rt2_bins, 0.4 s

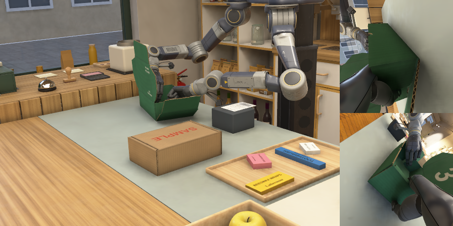R 531 -126 825, 24 16 -96, -11 99 13, 6, tips 16 43 120, 21 64 123, 4 65 123, -13 66 121, -28 69 109. L 532 114 834, 80 4 -60, -6 100 -1, 0, tips 13 -42 123, 19 -54 125, 5 -53 124, -10 -43 56, -22 -42 51. Base. Camera 956 1789 1338, -24 -93 -28, -96 26 -5

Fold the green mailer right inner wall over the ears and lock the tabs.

0 128 126 131 163 125 137 255 128 129 128 128 127 129 128 127 128 128 127 128 128 126 128 128 128 128 128 128 128 255 128 128 128 128 128 128 128 128 128 128 128 128 128 128 128 128 128 128
